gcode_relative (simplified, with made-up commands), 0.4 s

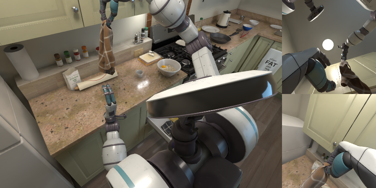R 735 -109 1517, 17 23 -96, 90 36 25, 0, tips 23 45 154, 29 63 154, 11 62 156. L 617 -1 1190, 80 -18 57, 56 -13 -82, 62, tips 21 -17 153, 30 -99 155, 6 -99 155. Base. Camera 6 254 1796, 54 -46 -71, -62 -79 4

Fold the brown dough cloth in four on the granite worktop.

T2 G91 G1 X0.0 Y0.0 Z0.0 A0.0 B0.0 C0.0 S61.9
